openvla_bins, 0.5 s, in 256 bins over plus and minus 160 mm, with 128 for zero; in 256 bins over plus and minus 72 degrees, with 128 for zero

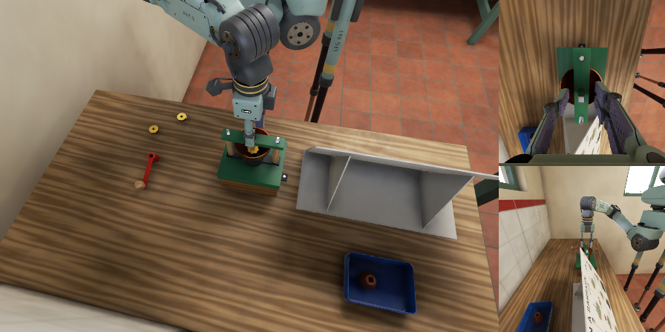R 6 -81 620, 3 46 89, 20 -87 45, 44. Base. Camera 725, -2 -46 -89

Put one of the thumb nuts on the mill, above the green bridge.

82 85 130 127 116 106 93 128 128 128
